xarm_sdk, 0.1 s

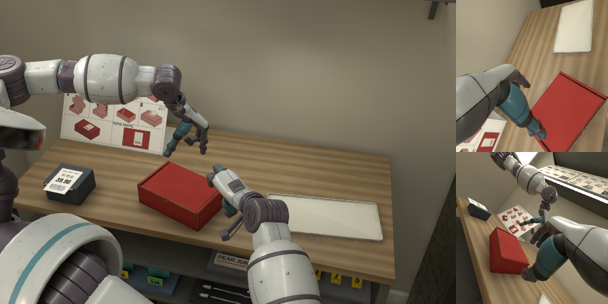R 617 -202 183, 42 41 -81, 41 71 57, 70, tips 21 12 154, 30 103 155, 6 103 154. L 769 9 170, -26 15 -96, -85 43 29, 81, tips 21 10 153, 23 -124 155, 8 -58 112. Base. Camera -255 -677 1057, 72 38 -59, 48 -88 2
right.set_servo_cartesian([617.1, -201.6, 182.8, 144.9, 7.6, 144.7])
right.set_gripper_position(501)
right.move_thumb(20.8, 12.3, 153.6)
right.move_index(29.6, 102.7, 154.8)
right.move_middle(5.8, 103.1, 154.4)
left.set_servo_cartesian([769.1, 8.8, 170.0, 162.9, 0.7, -117.3])
left.set_gripper_position(579)
left.move_thumb(21.4, 10.0, 152.9)
left.move_index(23.0, -124.4, 154.6)
left.move_middle(8.3, -58.4, 111.8)
base.move(0.0, 0.0, 0.0)

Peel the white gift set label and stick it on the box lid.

right.move_thumb(21.0, 12.3, 153.6)
right.move_middle(5.8, 103.2, 154.4)
left.set_gripper_position(611)
left.move_thumb(21.4, 13.5, 151.6)
left.move_index(21.3, -129.9, 152.5)
left.move_middle(8.8, -55.8, 95.3)
